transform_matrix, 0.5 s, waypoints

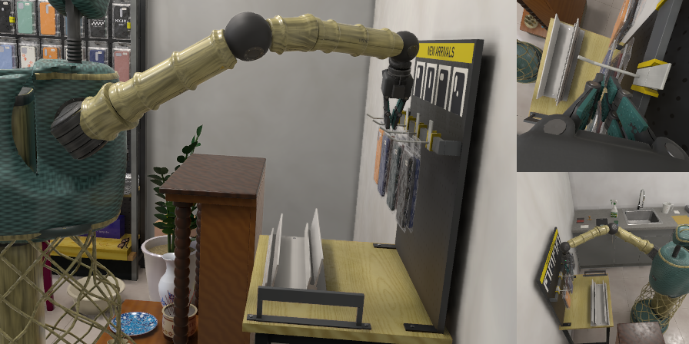R 962 -288 502, 11 30 -95, 94 -34 0, 8. Base. Camera 96 -1779 717, 28 93 -23, 96 -28 5
matrix: 0.325 0.939 0.110 0.962 0.891 -0.343 0.298 -0.288 0.318 0.001 -0.948 0.502; gripper: 0.008
base: 0.000 0.000 0.000

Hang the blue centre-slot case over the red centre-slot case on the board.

matrix: 0.341 0.940 0.031 0.955 0.934 -0.342 0.100 -0.250 0.104 -0.005 -0.995 0.515; gripper: 0.009
